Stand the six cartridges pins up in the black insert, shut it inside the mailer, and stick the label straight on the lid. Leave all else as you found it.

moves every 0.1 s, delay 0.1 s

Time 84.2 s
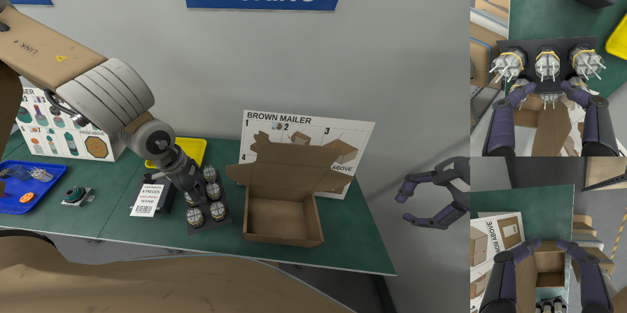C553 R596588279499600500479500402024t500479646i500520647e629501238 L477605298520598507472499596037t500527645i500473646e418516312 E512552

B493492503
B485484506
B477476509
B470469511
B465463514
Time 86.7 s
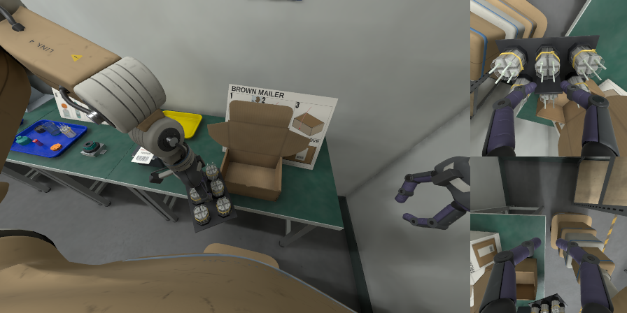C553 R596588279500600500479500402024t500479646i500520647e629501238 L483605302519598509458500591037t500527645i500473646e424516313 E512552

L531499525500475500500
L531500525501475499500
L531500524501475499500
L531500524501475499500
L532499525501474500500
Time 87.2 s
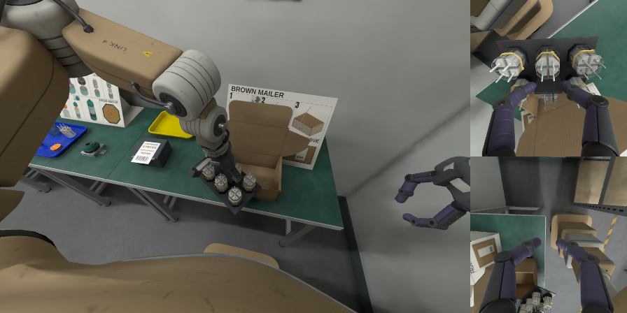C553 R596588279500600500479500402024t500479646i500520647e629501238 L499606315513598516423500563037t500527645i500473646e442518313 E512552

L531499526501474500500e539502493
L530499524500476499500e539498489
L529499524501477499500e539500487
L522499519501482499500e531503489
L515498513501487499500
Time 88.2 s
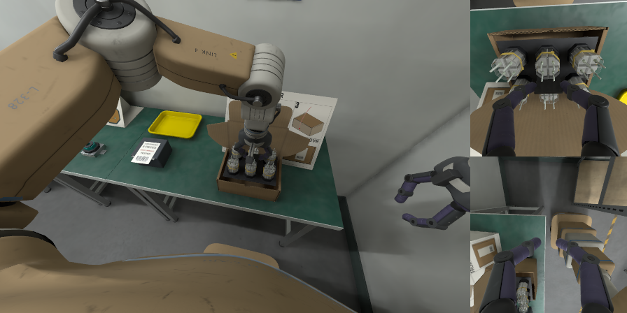C553 R596588279499600500479500402024t500479646i500520647e628501238 L516607330504598520402500521037t500527645i500473646e463519307 E512552

L500518505
L500528504
L499533502
L498536499
L498534498
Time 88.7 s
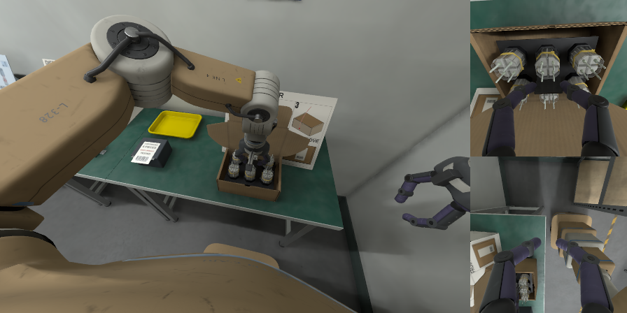C553 R596588279499600500479500402024t500479646i500520647e628501238 L517620332504598520402500520037t500527645i500473646e466527308 E512552

L498527499
L499517499
L499510499
L499508498
hold
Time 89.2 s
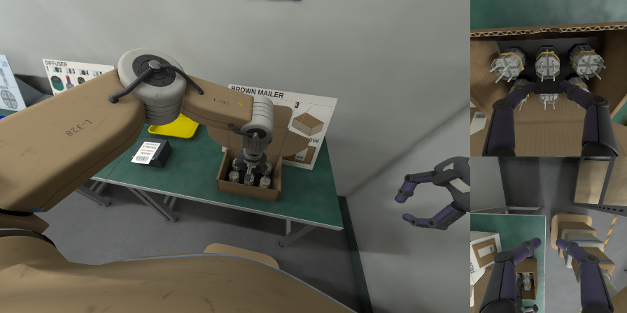C553 R596588279499600500479500402024t500479646i500520647e628501238 L517632332504598521402500521037t500527645i500473646e467537308 E512552

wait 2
Lt500479493i500531488
Lt500493498i500511497
Lt500501500i500499500
Lt500503500i500497500
L499498500t500505500i500496500
R498498500 L499495500t500508500i500493500
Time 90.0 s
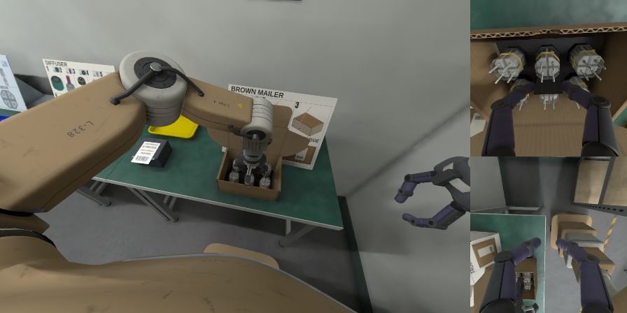C553 R596588279499600500479500402024t500479646i500520647e628501238 L517632332504598521402500521043t500529645i500470646e467537308 E512552

R494498506500500501500 L499485499
R490498513501500502500 L498474499t500494501i500506501e499481499
R485499522501500503500 L498465499t500489501i500511501
R480499528501499504500 L497459499500502500500t500488500i500512500
R478498531501499504500 L491458502500508500500t500497499i500505499
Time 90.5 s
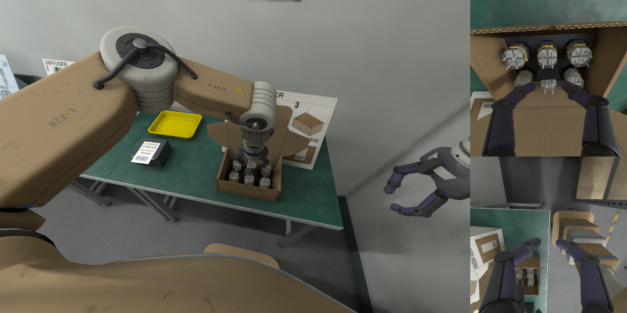C553 R591588287495600501479500402024t500479646i500520647e624500245 L516619332505598521402500522035t500525646i500474647e465527309 E512552

R477498533502500504500 L484458507500516500500t500488496i500517494
R477498533502500504500 L476464510500525500500t500496499i500506498
R478499533502500505500 L471469513500531499500t500487496i500519494
R478498533502499505500 L469473514500533499500t500503502i500495503
R478498532502499504500 L469474515500533499500t500496499i500506499e460480500
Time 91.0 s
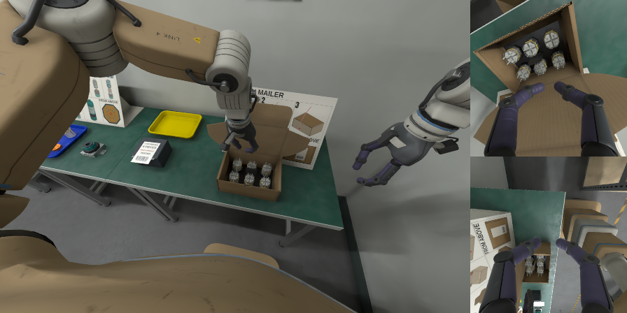C553 R580587305488599502480500402024t500479646i500520647e616501258 L505601337515597518421501561009t500515643i500490643e446514311 E512552

R478498533502500504500 L469474515501534499500t500506503i500490504
R478499532502500505500 L469474514501533499500
R478499532502500505500 L470475514501533499500
R478499533502500505500 L469476515501534499500i500497501
R479499533502500504500 L470483515500534500500
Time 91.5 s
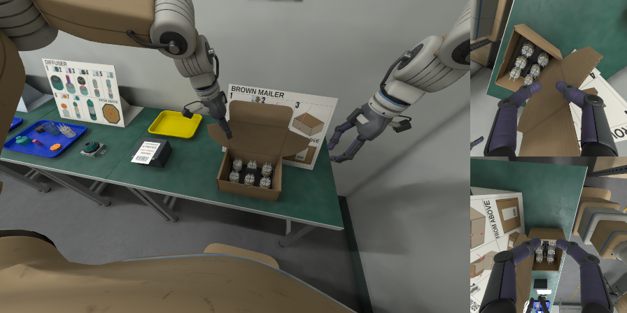C553 R569587322480598504481500402024t500479646i500520647e605504269 L490589345524597507469500595024t500520646i500480646e428505309 E512552

R481500532502499504500 L471490515500533500500
R486503532502500503500 L473498518501532499500
R491505530502500503500 L477504520501528499500e508512507
R496505522 L487508520501518500500e517518510
R501504514 L497508518501509500500e521518509
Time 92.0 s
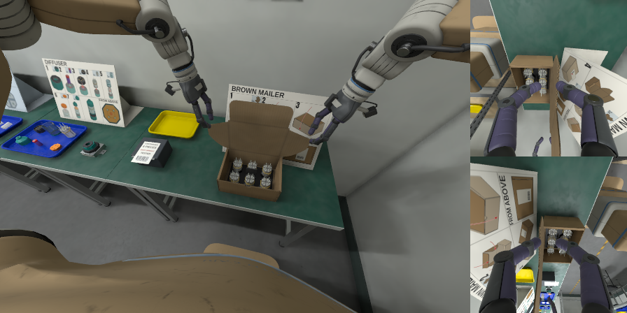C553 R562589337475597505482500402024t500479646i500520647e595509277 L479588354527596495516500599024t500520646i500480647e427506309 E512552

R502502506 L502505509e516512506
L501501502
hold
hold
hold
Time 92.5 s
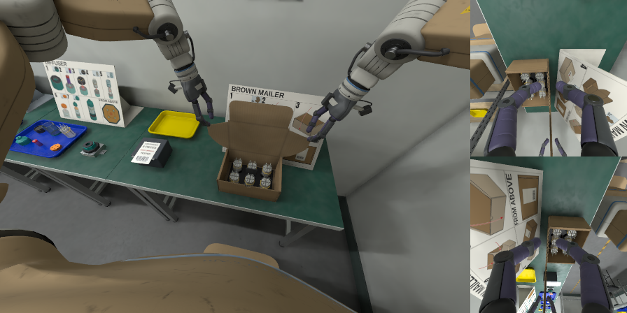C553 R563590340475597506482501402024t500479646i500520647e591511279 L478590358526596495521499598024t500520646i500480647e431511311 E512552

hold
R501499498 L501499498
R501500497 L501499497
hold
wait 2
R500506498 L500506498
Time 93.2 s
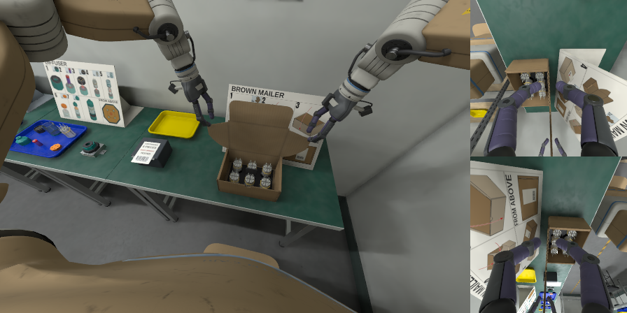C553 R563591340475597506482501402024t500479646i500520647e592511279 L479590358526596495521499598024t500520646i500480647e431511311 E512552

R500513499500501500500t500505500i500495500 L500513499501501501500t500495500i500505500
R500518499 L500518499
R500517498t500505500i500495500 L500518498t500495500i500505500
R500516498t500505500i500495500 L500517498t500495500i500505500
R500512498t500505500i500495500 L500512498t500495500i500505500
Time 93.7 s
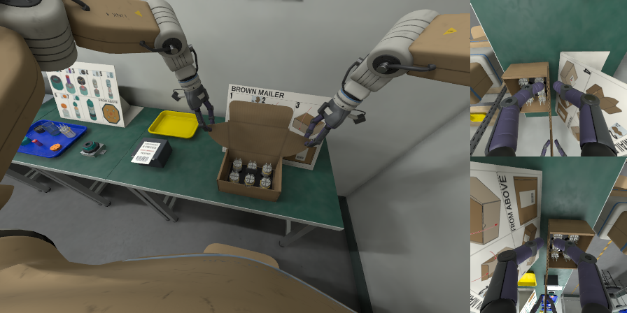C553 R563598340475597506481501402014t500485646i500515647e592515280 L479598358525597495522499598014t500515646i500485647e431514312 E512552

R500507498t500505500i500495500 L500507498t500495500i500505500
R500502497500501500500t500505500i500495500 L499501497500499500500t500495500i500505500
R499499493498508500500t500505500i500495500 L499499493498492500500t500495500i500505500
R497498489497515500500t500505500i500495500 L499498489496485500500t500495500i500505500
R496499487496518501500t500503499i500496498 L499499486496481501500t500497499i500505498
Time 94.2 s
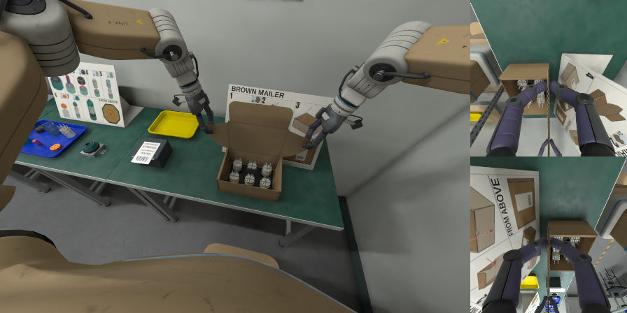C553 R563601338475597506470499405000t500492647i500509647e595517280 L479601356526597496511502599000t500508647i500491647e429517313 E512552

R495499486496519502500t500508495i500487493e508500497 L499499485496480501500t500492495i500513493
R493499485495522502500t500514492i500479488 L501499483495477501500t500486492i500521488
R491499484495525502500t500516491i500478487 L503499481494475500500t500484491i500522487
R488499484495526502500i500479488 L505500480494474500500
R487499485495526502500i500479489 L507500481494474499500
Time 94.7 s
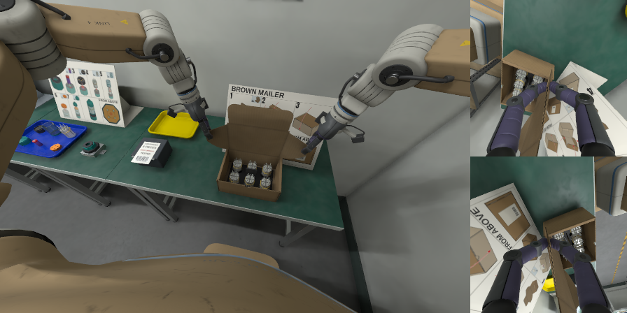C553 R559601332476597509435490425000t500493645i500507646e601518278 L479601348526597498469510595000t500507645i500493646e421518313 E512552

R486500486495527503500 L508500481494473499500i500521489
R485501487495527503500 L508500482494473499500
R484500488495527503500 L510501482495473500500
R483500489496527503500 L511501484495474499500e501503501
R483501491496527503500 L512501484495473499500
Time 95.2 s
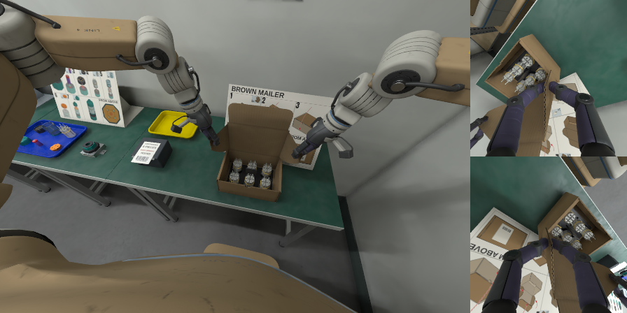C553 R552602326477596513408482465000t500493645i500507646e603521277 L484602340527596502429518569000t500507645i500493646e418521313 E512552

R483501492496527504500 L512501486495473498500
R483502493496527504500 L514502487495473498500
R482503493498527504500e493507505 L514504487496473497500
R483507491502524504500e497507503 L512508484500476496500
R484512488507521503500 L509513481505479495500
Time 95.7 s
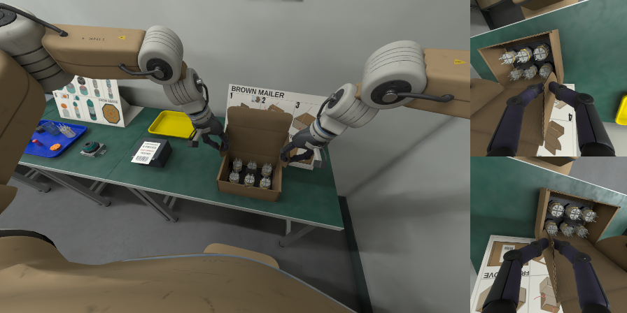C553 R544604323478596518403476507000t500493645i500507646e602524279 L490604335528596509408524531000t500507645i500493646e420524314 E512552

R489517485511512501500 L504518481509488495500
R494520484513504499500 L500521481512496496500
R498520486513500498500 L497522484513500497500
R499519489512499497500 L497521488512501497500
R499518490512499497500 L497520490512501498500t500486493i500523487
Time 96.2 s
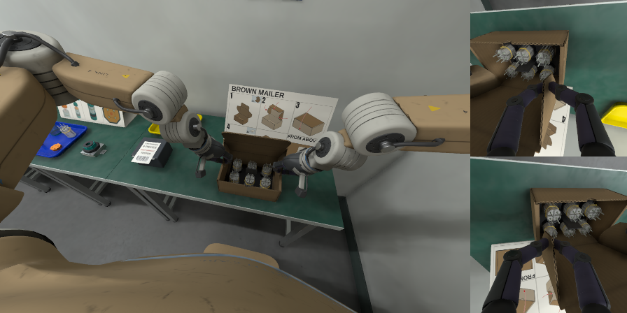C553 R540613317482590540405474516000t500493645i500507646e602531281 L491613328533590530406526522000t500506645i500493646e419531315 E512552

R499517491511499498500 L497519491511501499500
R499510494507499499500 L499512494507501499500
L499505496
R499499498 L499501498
hold
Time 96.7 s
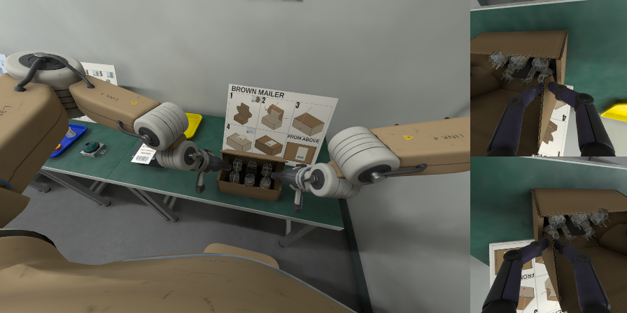C553 R540619315484584551404475511000t500493645i500507646e600537282 L491619325535584541407526526000t500506645i500493646e420538316 E512552

L500498498500500500500
R500498498t500514493i500478487
hold
hold
L500498499500500500500
hold
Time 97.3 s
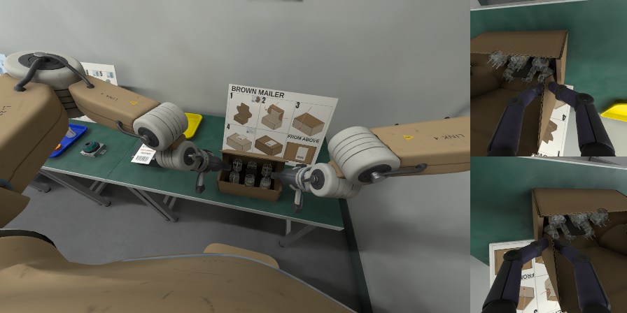C553 R540619315484585551404475511000t500493645i500507646e600537282 L491618325535584541407526526000t500506645i500493646e420538316 E512552

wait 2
Lt500487494i500522488
L500500498t500494497i500511495
L500501498499501501500t500501500i500499500
L500502498t500502500i500498500
Lt500504500i500496500
Lt500506500i500494500
Lt500507501
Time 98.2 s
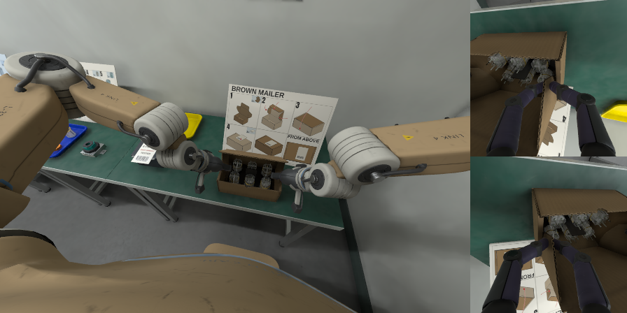C553 R540619315484585551404475511000t500493645i500507646e600537282 L490619325535585540407526527003t500509645i500490646e420538316 E512552

Lt500507501
Lt500505501
hold
Lt500499500
L499493494t500497500
